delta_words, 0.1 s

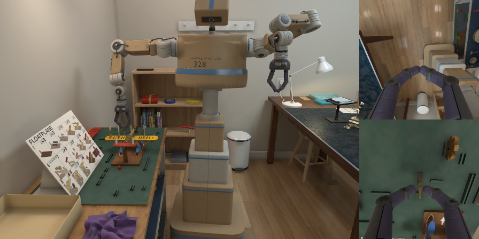R -367 585 1648, 0 100 0, 100 0 -2, 14, tips 0 -15 146, 0 15 147. L 466 274 1284, 0 100 0, -99 0 12, 0, tips 0 9 145, 0 -5 146. Base. Camera 667, 0 31 95, 100 1 0

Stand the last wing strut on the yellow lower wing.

R right 0 close 8t500504500i500494500 L right 0 open 1t500498499i500504498 B500500500
